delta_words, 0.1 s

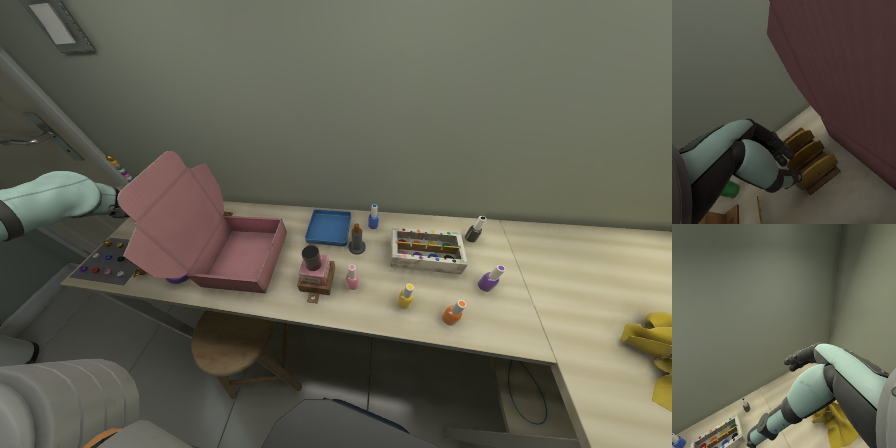R 311 71 67, -37 67 65, 89 4 46, 81, tips 13 -10 103, 18 89 104, 3 90 105. L -420 397 383, 21 98 -4, -17 -1 -99, 15, tips 12 -26 105, 18 -53 106, 3 -53 106. Base. Head 19 36. Camera 473, -6 75 66, 100 8 0

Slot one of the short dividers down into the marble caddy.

R right 0 tipaway 0 L down 10 near 1 tipaway 0t500500500m500500500 B500500500 E500499
